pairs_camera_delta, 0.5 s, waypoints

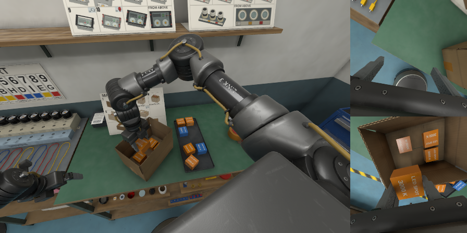R -159 129 605, 7 73 68, 54 -60 59, 57. L -447 274 514, -6 44 90, 88 -40 25, 110. Base. Head -29 45. Camera 760, 0 -70 -71

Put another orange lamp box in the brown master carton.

R: position x=+0 y=+96 z=+99 rotation rx=+0.0 ry=+0.0 rz=-0.1 grip=-9 | L: position x=+0 y=+0 z=+0 rotation rx=-0.1 ry=+0.1 rz=+0.1 | base forward=+0 left=+0 turn_left=+0.0
